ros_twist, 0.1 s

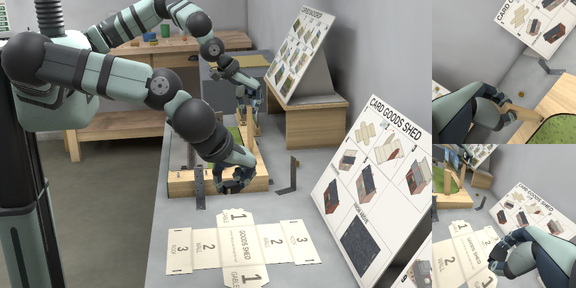R 463 -460 190, -13 28 -95, 91 42 0, 26, tips 13 17 105, 19 55 105, 5 55 105, -9 37 47. L 559 30 187, 0 4 -100, -100 4 0, 12, tips 13 -26 104, 20 -50 105, 5 -50 105, -8 -32 50. Base. Camera 406 -1306 590, 4 94 -35, 100 -6 -5

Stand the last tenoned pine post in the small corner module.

right_twist: {linear: {x: 0.000, y: 0.000, z: 0.000}, angular: {x: 0.00, y: 0.00, z: 0.00}}
right_gripper: {position: 0.011}
right_thumb: {thumb_x: 0.000, thumb_y: 0.000, thumb_z: 0.000}
right_index: {index_x: 0.000, index_y: 0.000, index_z: 0.000}
right_middle: {middle_x: 0.000, middle_y: 0.000, middle_z: 0.000}
right_ring: {ring_x: 0.000, ring_y: 0.000, ring_z: 0.000}
left_twist: {linear: {x: -0.002, y: -0.001, z: -0.048}, angular: {x: 0.00, y: 0.00, z: 0.00}}
left_gripper: {position: 0.000}
left_thumb: {thumb_x: 0.000, thumb_y: 0.000, thumb_z: 0.000}
left_index: {index_x: 0.000, index_y: 0.000, index_z: 0.000}
left_middle: {middle_x: 0.000, middle_y: 0.000, middle_z: 0.000}
left_ring: {ring_x: 0.000, ring_y: 0.000, ring_z: 0.000}
cmd_vel: {linear: {x: 0.000, y: 0.000}, angular: {z: 0.00}}
